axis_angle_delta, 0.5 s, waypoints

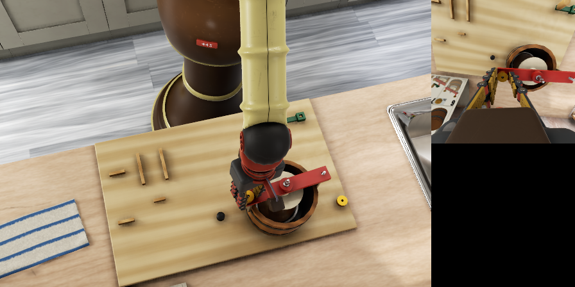R 681 182 1123, 0 0 -100, -58 82 0, 31. Base. Camera 1034 135 2141, -41 -4 -91, -18 98 4

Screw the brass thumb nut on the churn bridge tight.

position: 0.0 0.0 0.0; rotation: 0.00 0.00 1.00 63.7; gripper: 3.3
